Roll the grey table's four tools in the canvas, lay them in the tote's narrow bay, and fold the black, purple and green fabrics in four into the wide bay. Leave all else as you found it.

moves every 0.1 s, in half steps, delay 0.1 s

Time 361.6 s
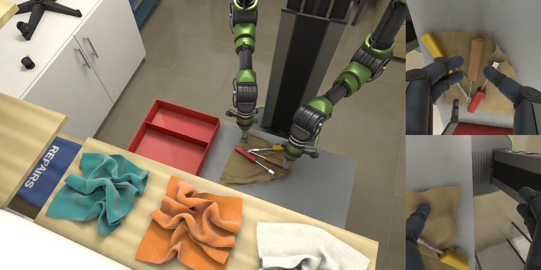C561 R530784420520594527528468591117t500432645i512567647m488567647e525710506 L561769374497599512458510410025t500522645i512479647m488479647e632713444

L480502469492506503500
L482504469492504503500
L482504469492504503500
R502506502 L480504469492504501500
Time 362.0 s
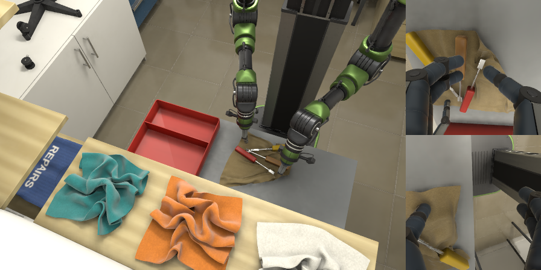C561 R530783420520594527528468591118t500432646i512567647m488567647e525710506 L557770369496600507455504411026t500522645i512479647m488479647e629714441

L480502469492506501500
L483502475492504501500
Rt500498499 L489502480494504501500
hold
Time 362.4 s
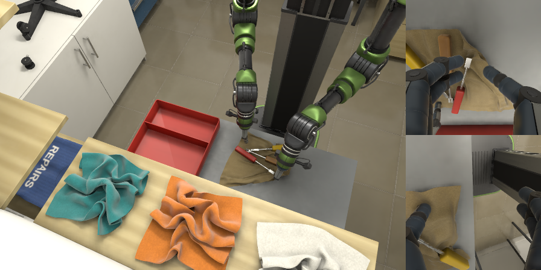C561 R530783420520594527528468591117t500432646i512567647m488567647e525710506 L554770363496600502452500412026t500522645i512479647m488479647e626714438

hold
hold
hold
Rt500497499 L496502501500492500500
L488506500500484500500
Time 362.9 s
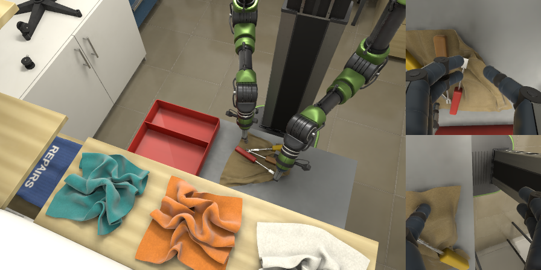C561 R530784420520594527528468591118t500432645i512567647m488567647e525710506 L554771362495600502452499412026t500522645i512479647m488479647e626714438

L480512501500474498500
L474514500500466498500
Rt500498500 L471518502498460498500
L470516500498458498500
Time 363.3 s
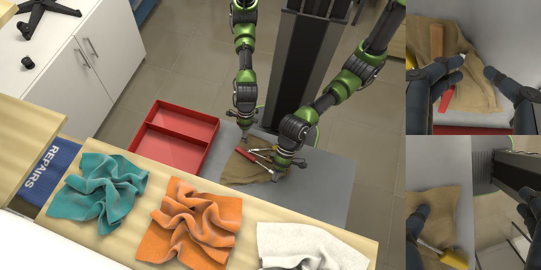C561 R530784420520594527528468591118t500432645i512567647m488567647e525710506 L550773362496600501467500406026t500522645i512479647m488479647e623714436

L469518502499460496500
Rt500497500 L470518500501460496500
L471518502501460496500
L472516500501460496500
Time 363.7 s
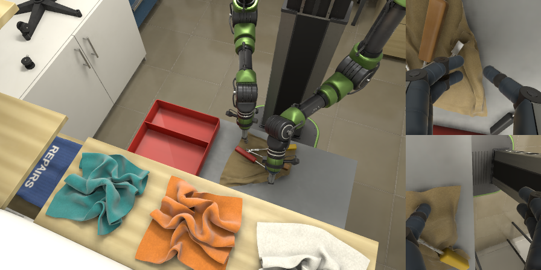C561 R530783420520594527528468591117t500432646i512567647m488567647e525710506 L544776363498600500491500400026t500522645i512479647m488479647e617713432

Rt500497499 L478514501500466498500
L482510501500476498500
L492506501500486498500
hold
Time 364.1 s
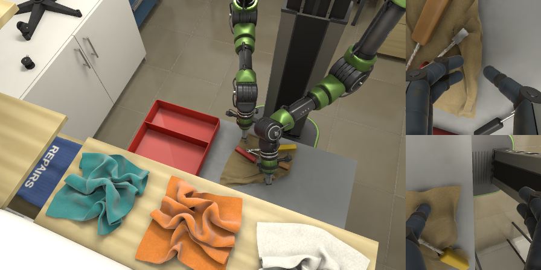C561 R530783420520594526528469591117t500432646i512567647m488567647e525710506 L540779363500600500511500401026t500522645i512479647m488479647e610712428

hold
hold
Rt500496498
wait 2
L500502500
hold
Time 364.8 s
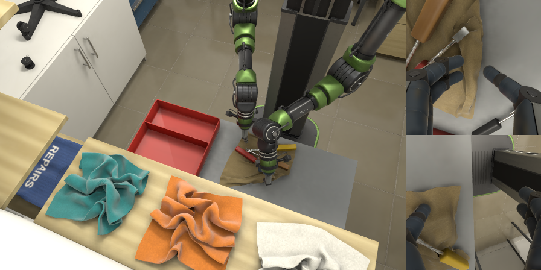C561 R530784420520594527528468591118t500432645i512567647m488567647e525710506 L540779363500600500512500401026t500522645i512479647m488479647e609711427

hold
Rt500497500
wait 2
L502504500502500500500
L502508500504500501500
L502514498506500501500
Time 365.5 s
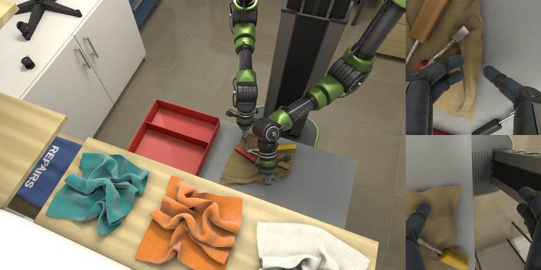C561 R530783420520594527528468591118t500432646i512567647m488567647e525710506 L540779363500600500512500401026t500522645i512479647m488479647e609711427

L501518496508500501500
L501520496510500503500
L501522496510500503500
L503522496510500501500
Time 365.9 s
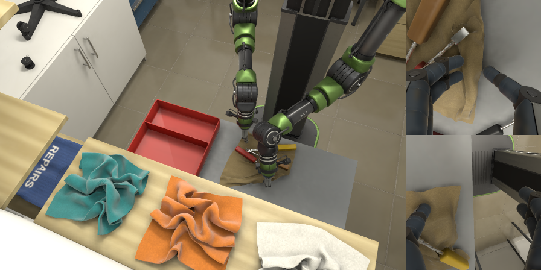C561 R530784420520594526528468591118t500432646i512567647m488567647e525710506 L540782362500600505512505401026t500522645i512479647m488479647e608711426

L503522496508500501500
Rt500496498 L503518496508500501500
L500512498
L500506500
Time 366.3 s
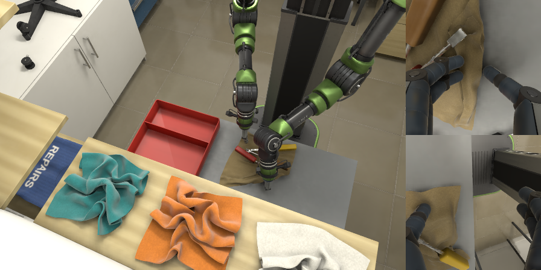C561 R530784420520594526528468591118t500432646i512567647m488567647e525710506 L540786362499599510512510401026t500522645i512479647m488479647e606710424

hold
hold
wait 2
Rt500497500 Lt500496500i500505500m500505500
L502500498
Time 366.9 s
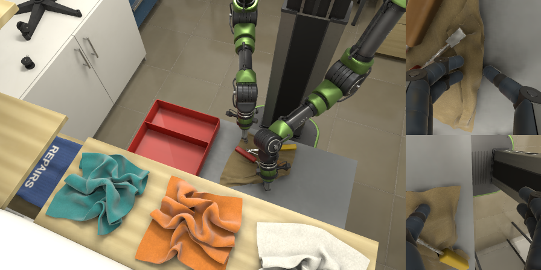C561 R530784420520594527528468591118t500432645i512567647m488567647e525710506 L540787362498599511512511401025t500522645i512479647m488479647e606710423

Lt500496500i500505500m500505500
Lt500496500i500505500m500505500
Rt500496499 Lt500498500i500501500m500501500
Lt500496499i500504499m500504499
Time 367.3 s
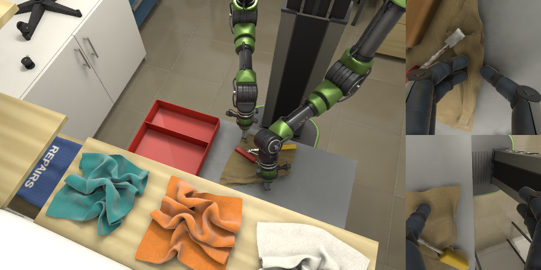C561 R530784420520594527528468591118t500432646i512567647m488567647e525710506 L540787361498599511512511401015t500517645i512485647m488485647e606710423

Lt500491497i500508497m500508497
Lt500488495i500510496m500511496
Li500509497
L500500500t500495498m500505499
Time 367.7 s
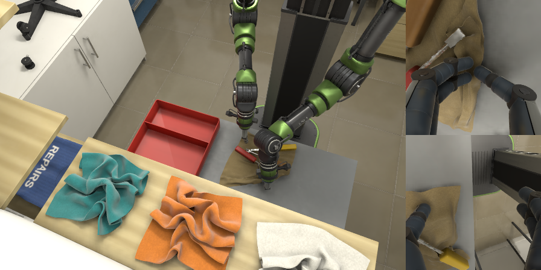C561 R530784420520594527528468591118t500432646i512567647m488567647e525710506 L540787361498599511512511401000t500507642i512493644m488493644e606710423

L500500498t500500501i500501501m500500501
Lt500503502i500498501m500498501
L502500498t500503502i500498501m500498501
L502500498t500503502i500498501m500498501
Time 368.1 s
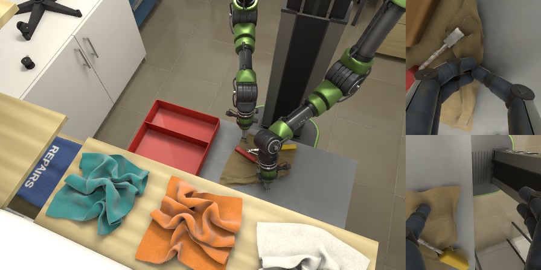C561 R530784420520594527528468591118t500432646i512567647m488567647e525710506 L540787361498599511512511401000t500507642i512494644m488494644e606710423

Lt500499500i500501500m500501500
Lt500494498i500504499m500504499
Lt500492497i500506498m500506498
Lm500506498
Rt500496498 Lt500495498i500505498
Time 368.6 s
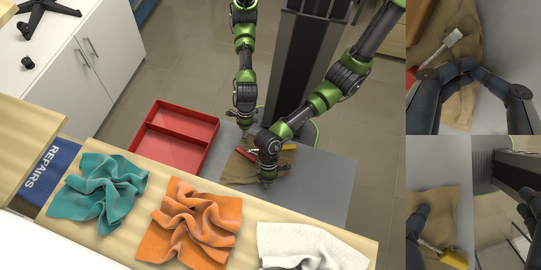C561 R530784420520594527528468591118t500432646i512567647m488567647e525710506 L540787361498599511512511401000t500504642i512496644m488496644e606710423

Lt500495498
hold
Lm500505499
Li500505499
Lt500495498m500505498
hold
Rt500497500 Lt500494498i500506498m500505498
hold
Lt500493497m500505498
L502500502494500499500m500506498
L501500508480500497500
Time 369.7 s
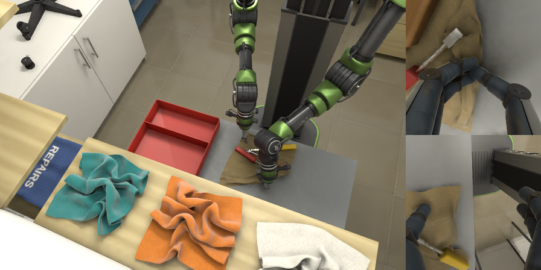C561 R530784420520594527528468591118t500432646i512567647m488567647e525710506 L540787361498599511512511401000t500504643i512497645m488497645e606710423

Rt500496499 L501500508476500496500i500506497
L499500504t500493497m500506497
L501500496
R502506502 L501502490498500500500
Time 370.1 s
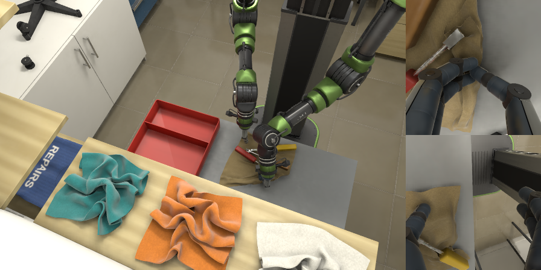C561 R530783420520594526528468591118t500432646i512567647m488567647e525710506 L540787361500600500512500401000t500504643i512497645m488497645e607711426

L502500486
L502500486
L504500486
L504500488
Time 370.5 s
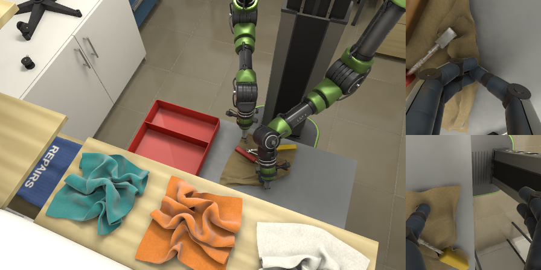C561 R530783420520594526528468591118t500432646i512567647m488567647e525710506 L541788359500600500512500401000t500504643i512497645m488497645e607710425

L504500488
L502500486
Rt500497498 L502500488
L501500490
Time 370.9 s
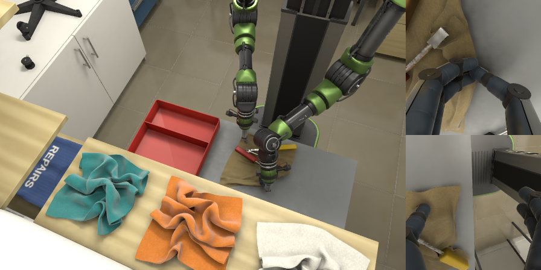C561 R530784420520594526528469591118t500432646i512567647m488567647e525710506 L541788357500600500512500401000t500504643i512497645m488497645e606710424

hold
Rt500497499
L502498500
Rt500497500
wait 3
